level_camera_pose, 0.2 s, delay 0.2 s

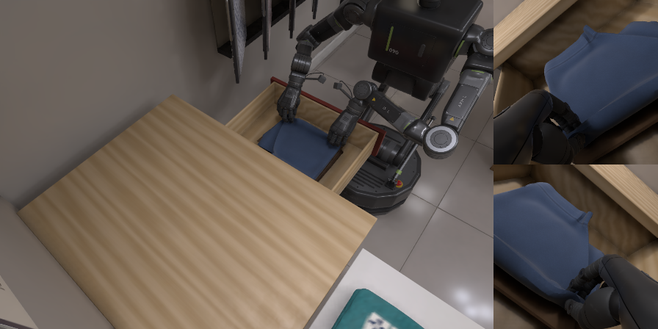R 124 1041 978, 5 100 -5, -56 -1 -83, 2, tips 17 42 123, 23 59 126, 4 60 125, -13 53 122, -28 55 109. L 282 1041 855, -5 100 5, 68 0 74, 1, tips 17 -44 121, 20 -61 125, 4 -60 124, -12 -56 122, -28 -58 109. Base. Camera 1110, -5 81 58, 100 6 0
R531760494505600495444499417002t500500500i500500500m500500500r500500500l500500500 L570760464495600505568500574001t500500500i500500500m500500500r500500500l500500500 B500500500

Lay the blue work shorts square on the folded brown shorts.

R532761495505600495444499417000t502525488i497482493m500491496r500500499l500499500 L571761465495600505568500574000t501482491i500516494m501506497r500501500
